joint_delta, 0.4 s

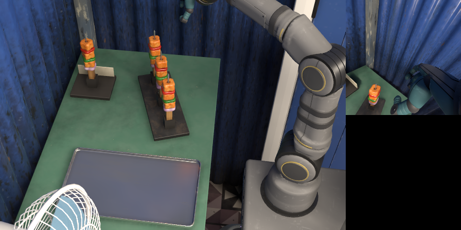R joints 17 -6 -24 91 -14 53 53, 391 -307 1047, 40 6 -91, 14 -99 0, 30, tips 13 10 91, 13 69 92, 6 37 62. Torso joints 369. Base. Camera 260 753 1814, 10 -67 -74, -99 -14 0

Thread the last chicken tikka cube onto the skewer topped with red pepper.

done
